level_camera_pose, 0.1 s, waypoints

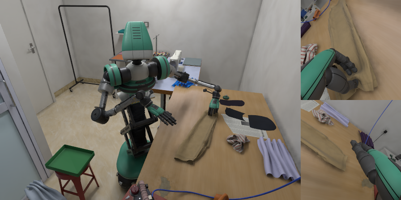R 58 726 950, 14 99 -7, 87 -15 -47, 30, tips 56 104 74, 27 144 97, 4 154 102, -18 145 98, -40 123 85. L 506 913 1306, 0 100 1, 42 -1 91, 15, tips 14 -27 125, 24 -56 126, 6 -58 126, -10 -40 66, -22 -40 59. Base. Camera 1731, -1 51 86, 100 1 0
R515681487514599493587485453030t500500500i500500500m500500500r500500500l500500500 L626728576500600501542499591015t500500500i500500500m500500500r500500500l500500500 B500500500

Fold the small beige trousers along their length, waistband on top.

R515682487513599493587485452029t500499500 L626730576500600501542499591001t501496500i500500499m500507500l500500499 B500501500
